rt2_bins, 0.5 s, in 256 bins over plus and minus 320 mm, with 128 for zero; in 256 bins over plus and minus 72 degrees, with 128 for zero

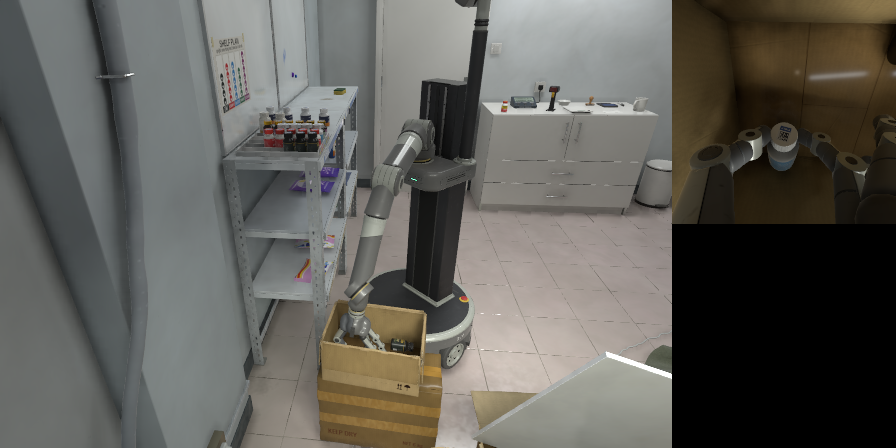R 604 237 442, 9 -3 -100, -62 78 -7, 31, tips 0 -29 176, 30 116 164, 0 25 178, -30 117 164. Base. Camera 1325 1140 1577, -53 -72 -46, -80 60 -3

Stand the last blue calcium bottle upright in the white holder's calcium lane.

0 134 133 159 119 150 126 229 128 128 128 128 127 128 128 128 128 128 128 128 128 128 128
